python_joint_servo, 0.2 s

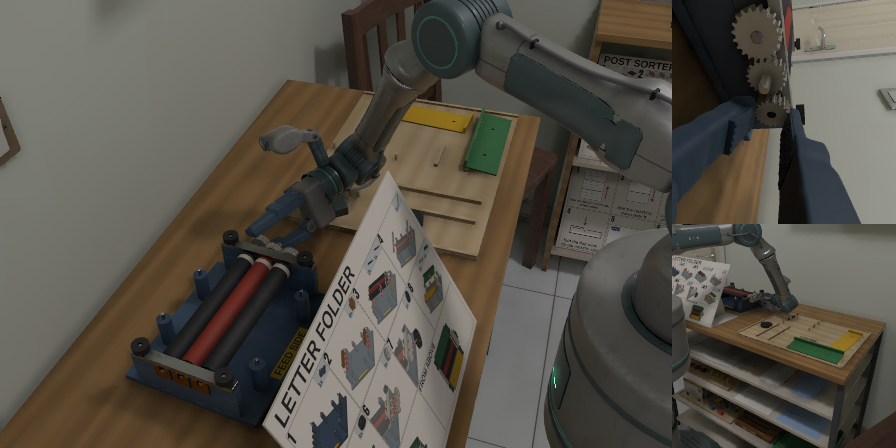R joints 27 76 77 85 86 -41, 677 -58 72, 41 91 -10, 38 -7 92, 28. Torso joints 245. Base. Camera 229 678 816, 29 -70 -65, -93 -36 -3
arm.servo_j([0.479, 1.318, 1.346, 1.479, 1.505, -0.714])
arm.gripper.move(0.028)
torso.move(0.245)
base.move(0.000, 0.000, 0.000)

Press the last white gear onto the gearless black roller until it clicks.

arm.servo_j([0.472, 1.318, 1.351, 1.486, 1.502, -0.718])
arm.gripper.move(0.016)
